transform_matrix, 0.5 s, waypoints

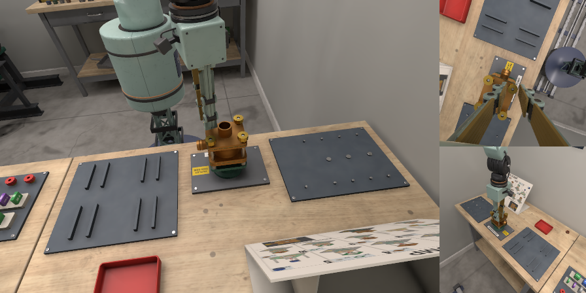R 237 -585 176, 0 0 -100, -22 98 0, 33. Camera 234 -1087 563, 4 70 -71, 99 -12 -7
matrix: -0.976 -0.216 -0.003 0.237 -0.216 0.976 0.001 -0.585 0.002 0.001 -1.000 0.176; gripper: 0.033

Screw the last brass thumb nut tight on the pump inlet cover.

matrix: -0.968 -0.251 0.001 0.252 -0.251 0.968 -0.003 -0.599 0.000 -0.003 -1.000 0.209
